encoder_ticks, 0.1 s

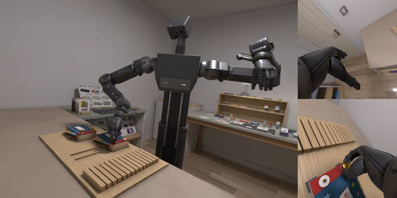R joints 14 65 -60 123 7 -54 71, 381 -240 75, -1 1 -100, 100 6 -1, 18, tips 10 25 104, 20 54 105, 6 57 105, -8 36 47, -19 35 43. L joints -49 82 72 133 80 -80 36, 395 361 419, 0 0 -100, -100 0 0, 81, tips 13 10 103, 18 -89 104, 3 -90 105, -11 -90 102, -24 -88 86. Torso joints 846. Base. Camera 1102 124 400, -96 -27 -12, -28 95 10
2211,2788,1369,3449,2133,1433,2858,18,10,25,104,20,54,105,6,57,105,-8,36,47,-19,35,43,1496,2985,2864,3558,2960,1135,2458,81,13,10,103,18,-89,104,3,-90,105,-11,-90,102,-24,-88,86,846,0,0,2048

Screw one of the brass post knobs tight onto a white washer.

2172,2698,1417,3460,2067,1200,3033,3,16,37,101,19,51,104,5,48,102,-9,35,47,-18,35,43,1496,2986,2863,3558,2959,1135,2458,81,13,10,103,18,-89,104,3,-90,105,-11,-90,102,-24,-88,86,846,0,0,2048
